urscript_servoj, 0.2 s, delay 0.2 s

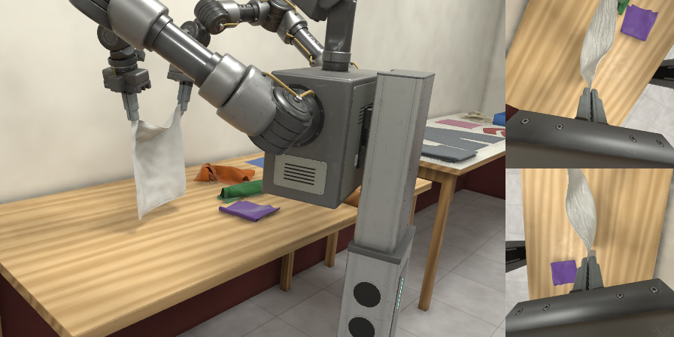R joints 129 16 -113 96 -57 38 -91, 520 -62 1122, 0 25 -97, 100 -1 0, 2. L joints 128 27 -110 100 -67 36 78, 520 152 1122, 0 -24 -97, -100 0 0, 2. Torso joints 702. Base. Camera -280 1061 1346, 42 -86 -28, -89 -46 7
servoj([2.2561, 0.2718, -1.9685, 1.6830, -0.9950, 0.6568, -1.5856]) # right
rq_move(251) # right
servoj([2.2266, 0.4792, -1.9118, 1.7476, -1.1729, 0.6299, 1.3572]) # left
rq_move(251) # left
set_torso([0.702])
set_base([0.000, 0.000, 0.0000])

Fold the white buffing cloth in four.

servoj([2.2612, 0.2713, -1.9648, 1.7041, -1.0004, 0.6534, -1.5792]) # right
rq_move(254) # right
servoj([2.2274, 0.4943, -1.9032, 1.7780, -1.1724, 0.6211, 1.3747]) # left
rq_move(254) # left
set_base([0.000, 0.000, 0.0002])
